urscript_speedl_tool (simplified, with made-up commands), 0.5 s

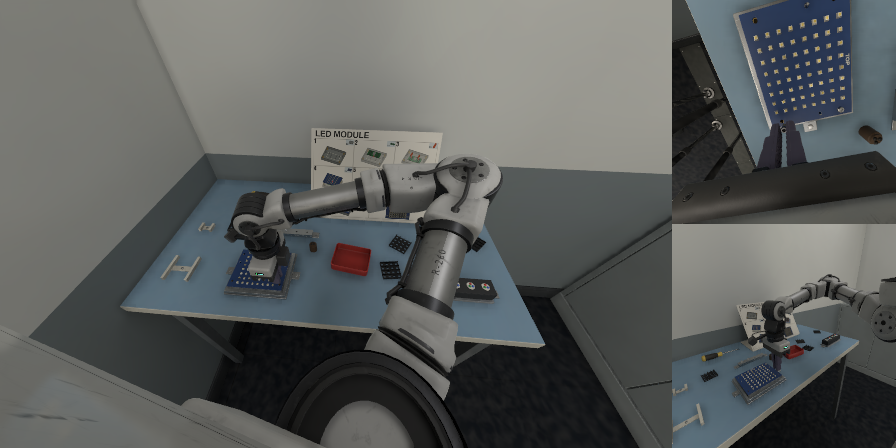R -153 515 302, 0 100 1, 9 -1 100, 8. Base. Camera 579, 0 72 69, 100 0 0

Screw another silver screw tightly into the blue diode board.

speedl(in_tool([-0.001, -0.003, 0.016, 0.00, 0.00, 0.00]), a=5)
rq_move(243)
set_base([0.000, 0.000, 0.000])
